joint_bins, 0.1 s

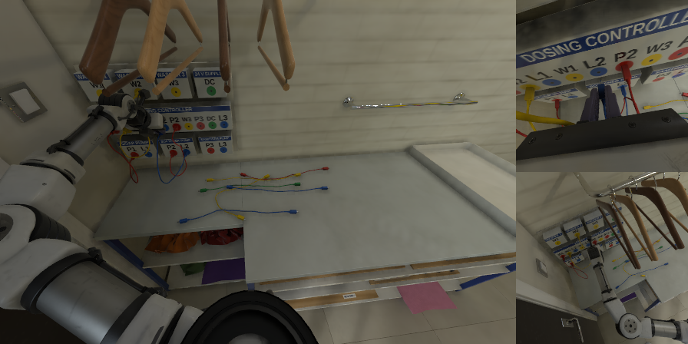R joints -69 104 86 74 -98 -53 -7, 912 313 273, 71 0 -71, -1 -100 0, 12. Torso joints 569. Base. Camera 253 -9 608, 74 -8 -67, -11 -99 0

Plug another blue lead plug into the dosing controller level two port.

129 127 128 126 128 129 129 18 128 128 128 128
